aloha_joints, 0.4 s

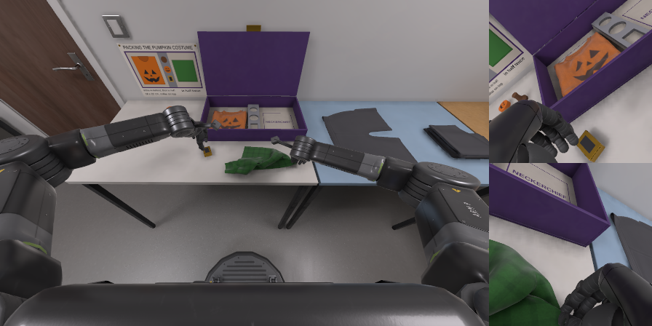R joints 64 41 -86 94 31 -76 92, 530 -225 835, 0 1 -100, 88 -47 -1, 0, tips 20 49 121, 21 59 126, 4 52 123, -13 51 121, -28 53 109. L joints 78 42 -90 99 46 -66 67, 549 170 933, 0 0 -100, -100 0 0, 32, tips 15 -23 124, 21 -71 125, 4 -70 125, -13 -71 122, -28 -73 109. Torso joints 340. Base. Head 0 52. Camera 74 0 1424, 61 0 -80, 0 -100 0
[1.366, 0.734, -1.563, 1.726, 0.799, -1.144, 1.163, 0.34, 0.015, -0.023, 0.124, 0.021, -0.071, 0.125, 0.004, -0.070, 0.125, -0.013, -0.071, 0.122, -0.028, -0.073, 0.109, 1.108, 0.711, -1.502, 1.647, 0.533, -1.327, 1.611, 0.00, 0.020, 0.049, 0.121, 0.021, 0.059, 0.126, 0.004, 0.052, 0.123, -0.013, 0.051, 0.121, -0.028, 0.053, 0.109, 0.340, 0.000, 0.000, 0.000, -0.001, 0.906]

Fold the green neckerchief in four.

[1.366, 0.734, -1.563, 1.726, 0.799, -1.144, 1.163, 0.34, 0.015, -0.023, 0.124, 0.021, -0.070, 0.125, 0.004, -0.071, 0.125, -0.013, -0.072, 0.122, -0.028, -0.074, 0.109, 1.104, 0.804, -1.507, 1.642, 0.551, -1.162, 1.458, 0.00, 0.022, 0.079, 0.100, 0.020, 0.033, 0.114, 0.005, 0.045, 0.120, -0.013, 0.051, 0.121, -0.028, 0.053, 0.109, 0.340, 0.000, 0.000, 0.000, 0.001, 0.906]
